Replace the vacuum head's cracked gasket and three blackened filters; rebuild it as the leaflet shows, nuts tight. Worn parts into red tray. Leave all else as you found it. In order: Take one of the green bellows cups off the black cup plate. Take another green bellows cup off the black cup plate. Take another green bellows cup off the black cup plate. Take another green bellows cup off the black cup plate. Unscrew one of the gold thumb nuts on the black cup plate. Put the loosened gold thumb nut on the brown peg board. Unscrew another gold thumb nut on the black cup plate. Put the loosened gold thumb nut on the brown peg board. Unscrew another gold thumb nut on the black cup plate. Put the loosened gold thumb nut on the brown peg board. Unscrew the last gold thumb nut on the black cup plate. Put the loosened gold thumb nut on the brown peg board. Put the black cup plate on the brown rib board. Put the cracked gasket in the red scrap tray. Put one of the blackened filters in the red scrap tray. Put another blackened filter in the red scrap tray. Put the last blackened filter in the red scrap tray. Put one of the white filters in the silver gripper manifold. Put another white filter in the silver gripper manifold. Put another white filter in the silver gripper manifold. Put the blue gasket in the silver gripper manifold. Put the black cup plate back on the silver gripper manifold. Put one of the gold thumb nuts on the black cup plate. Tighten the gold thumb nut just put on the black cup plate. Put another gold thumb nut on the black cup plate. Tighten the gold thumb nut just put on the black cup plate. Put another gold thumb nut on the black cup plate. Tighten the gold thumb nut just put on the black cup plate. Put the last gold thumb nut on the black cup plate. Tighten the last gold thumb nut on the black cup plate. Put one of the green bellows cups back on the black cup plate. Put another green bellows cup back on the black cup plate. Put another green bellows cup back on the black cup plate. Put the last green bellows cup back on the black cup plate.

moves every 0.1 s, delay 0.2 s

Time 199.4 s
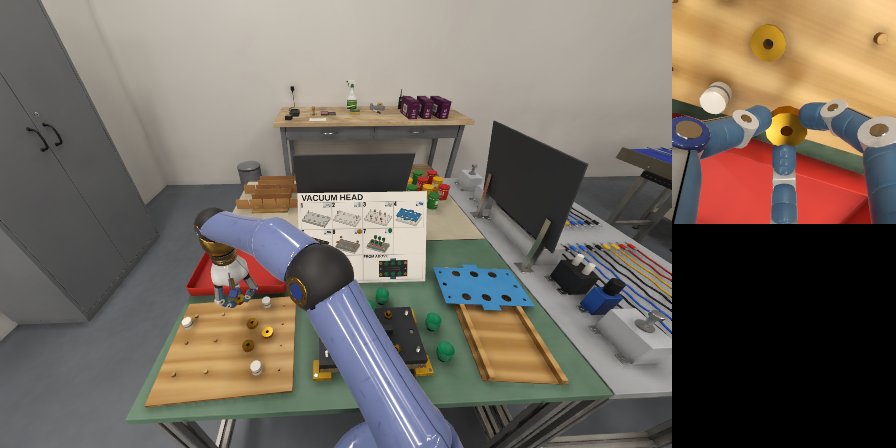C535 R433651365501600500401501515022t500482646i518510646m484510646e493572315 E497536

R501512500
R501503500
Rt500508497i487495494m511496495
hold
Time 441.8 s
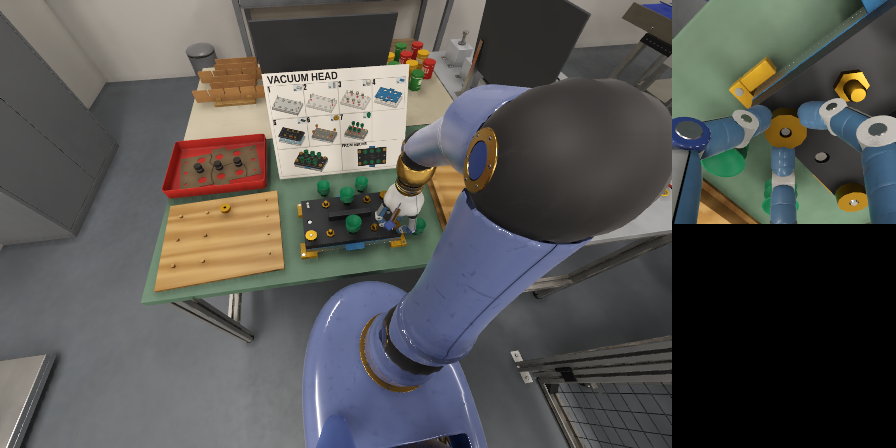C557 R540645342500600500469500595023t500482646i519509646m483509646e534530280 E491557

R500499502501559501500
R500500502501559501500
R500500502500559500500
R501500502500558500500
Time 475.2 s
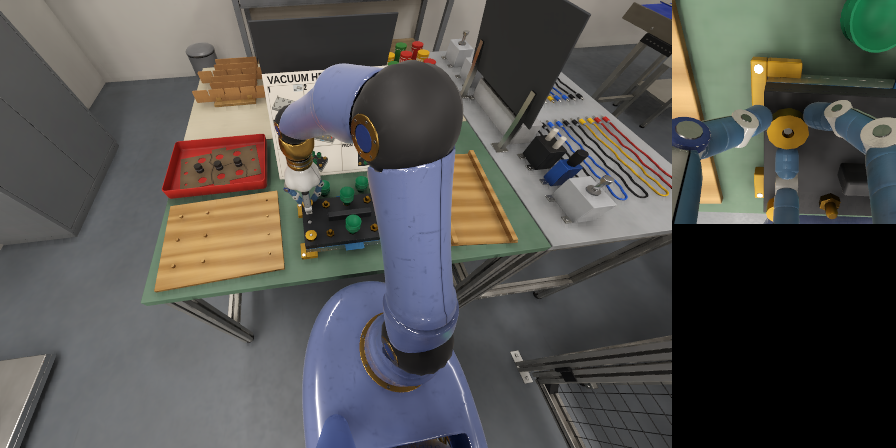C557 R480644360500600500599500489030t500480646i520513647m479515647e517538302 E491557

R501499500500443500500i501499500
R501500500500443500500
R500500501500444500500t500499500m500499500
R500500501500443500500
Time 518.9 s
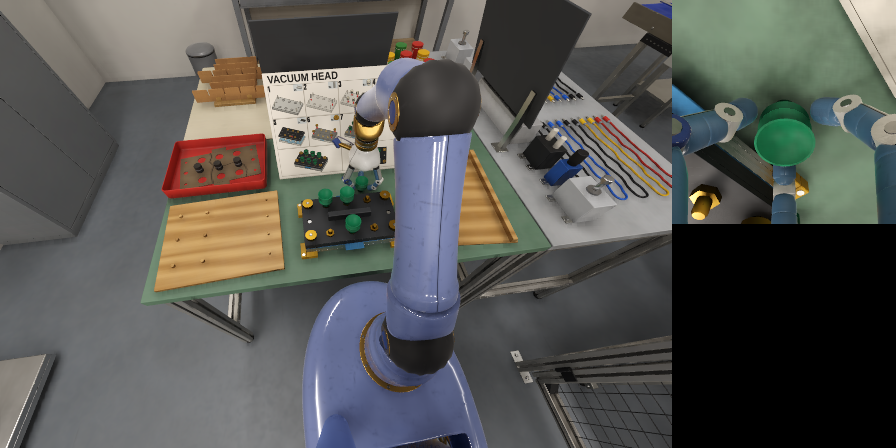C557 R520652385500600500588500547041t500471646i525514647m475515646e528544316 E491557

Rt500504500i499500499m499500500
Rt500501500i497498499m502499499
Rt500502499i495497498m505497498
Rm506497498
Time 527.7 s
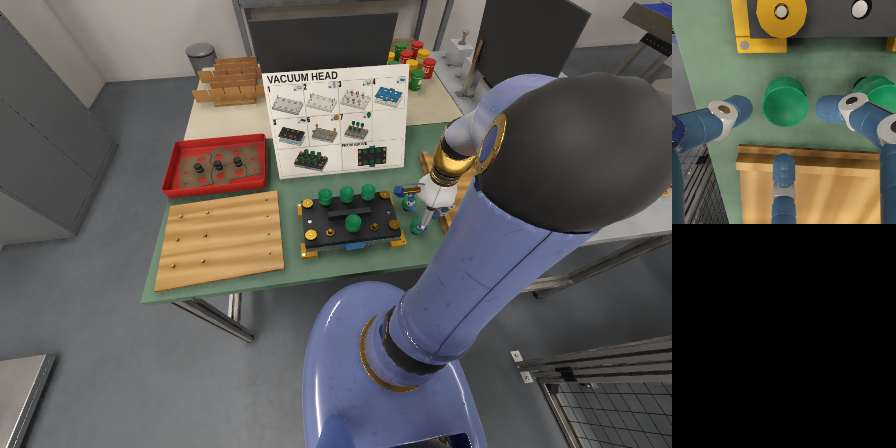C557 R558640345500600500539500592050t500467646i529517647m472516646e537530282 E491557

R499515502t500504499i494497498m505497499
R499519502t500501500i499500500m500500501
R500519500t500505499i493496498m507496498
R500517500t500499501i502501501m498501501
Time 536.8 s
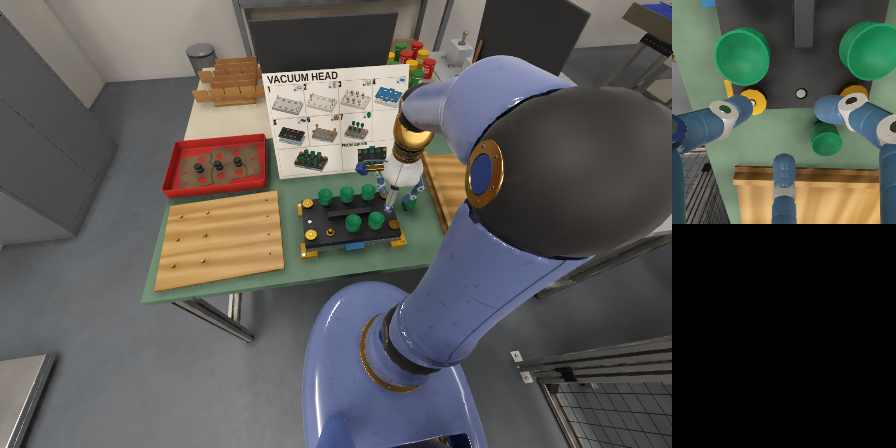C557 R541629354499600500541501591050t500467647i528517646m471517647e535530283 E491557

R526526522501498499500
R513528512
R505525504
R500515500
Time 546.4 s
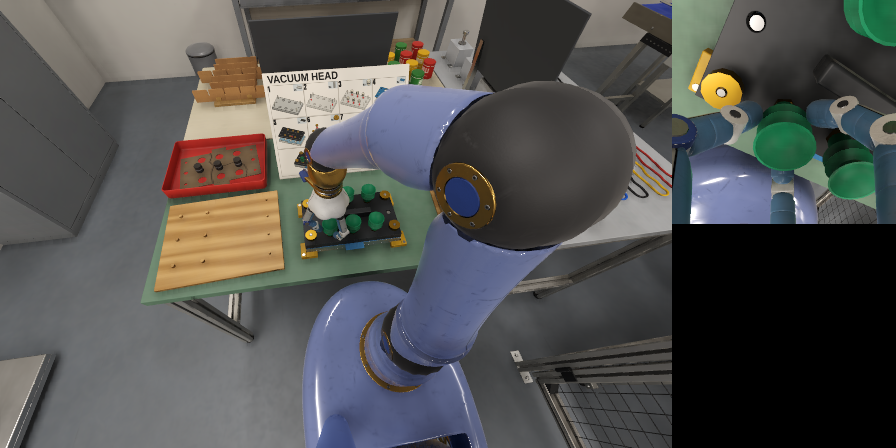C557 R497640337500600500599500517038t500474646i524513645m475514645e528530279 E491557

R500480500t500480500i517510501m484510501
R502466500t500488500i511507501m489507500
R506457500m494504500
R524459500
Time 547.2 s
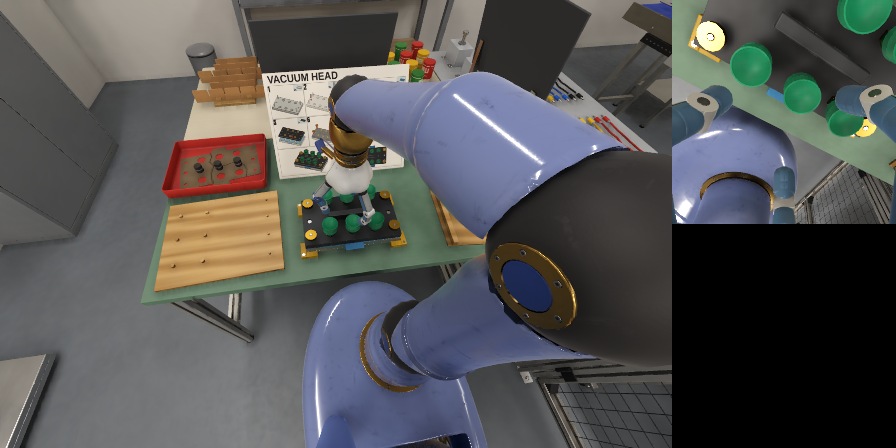C557 R513617338499600501599501517079t500452646i541524646m459524646e533529262 E491557

R555491500
R544493500
R532495500
R517497501
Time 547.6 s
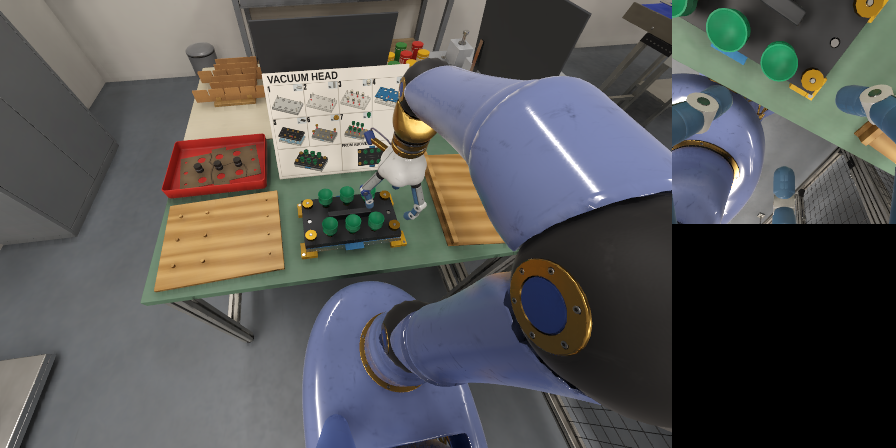C557 R535613338499600500599501517079t500452646i541524646m459524646e534530258 E491557

R506499501
hold
hold
hold
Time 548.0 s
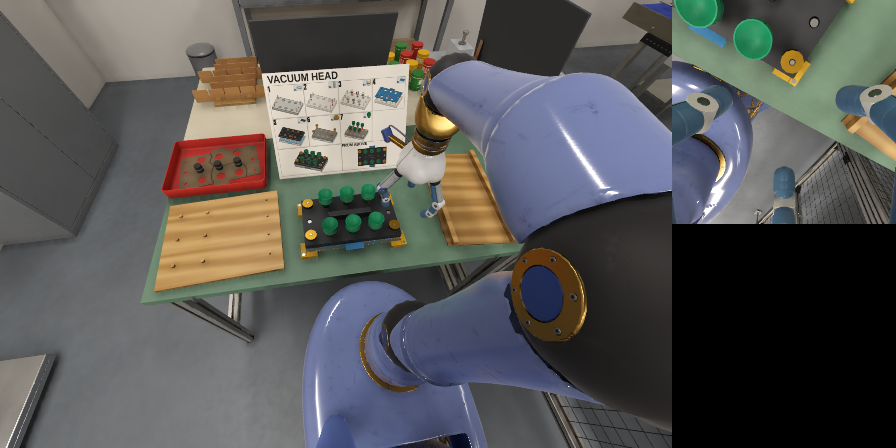C557 R540612338500600500599500517079t500452646i541524646m459524646e535530259 E491557

hold
hold
hold
hold
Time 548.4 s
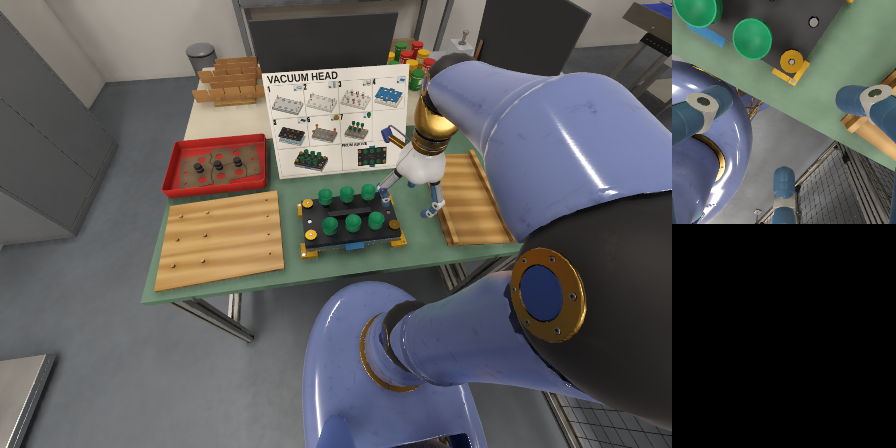C557 R540612338500600500599500517079t500452646i541524646m459524646e535530259 E491557

hold
hold
hold
hold
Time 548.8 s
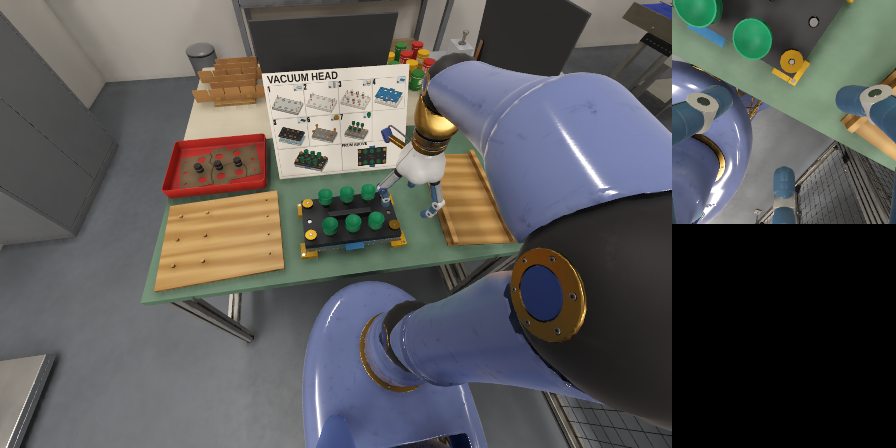C557 R540612338500600500599500517079t500452646i541524646m459524646e535530259 E491557

done
